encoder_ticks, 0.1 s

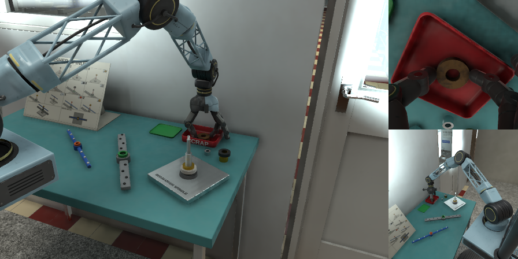R joints 26 59 30 81 -35 48 62, 839 -109 28, 1 0 -100, 68 -73 1, 49, tips 0 -38 176, 30 94 176, 0 35 178, -30 94 176. Torso joints 520. Camera -197 -794 669, 73 52 -45, 58 -81 1
2343,2724,2385,2970,1651,2599,2750,49,0,-38,176,30,94,176,0,35,178,-30,94,176,520

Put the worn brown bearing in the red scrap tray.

2345,2714,2388,2973,1655,2605,2748,50,0,-38,176,30,94,176,0,35,178,-30,95,176,520
